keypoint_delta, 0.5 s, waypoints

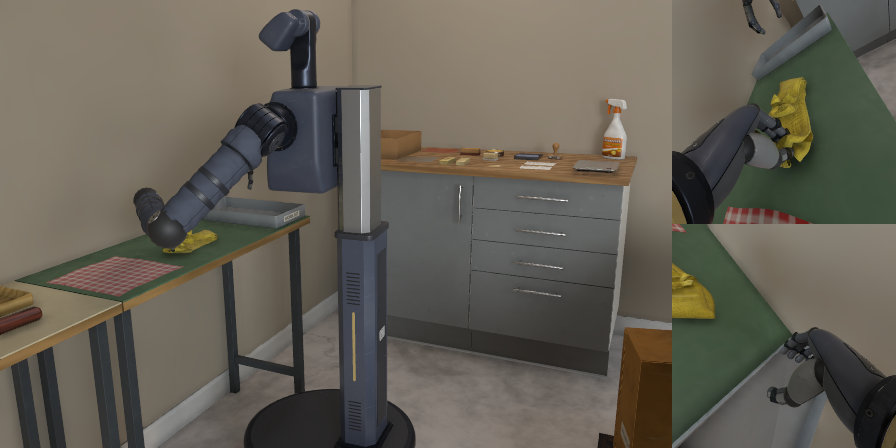R -355 446 2304, 0 100 -1, -100 0 9, 58, tips 15 10 124, 21 83 125, 4 83 125, -13 84 122, -28 85 109. L -508 556 1931, 2 98 19, -11 19 -98, 5, tips 15 -36 125, 22 -55 126, 4 -56 126, -13 -47 121, -28 -49 110. Base. Camera 585, 0 25 97, 100 2 0

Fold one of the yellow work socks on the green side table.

R500500501504500499495500500t500500500i500500500m500500500r500500500l500500500 L512444597484491414486508404t502477491i498514494m500507497r500499500l500500500 B500500500
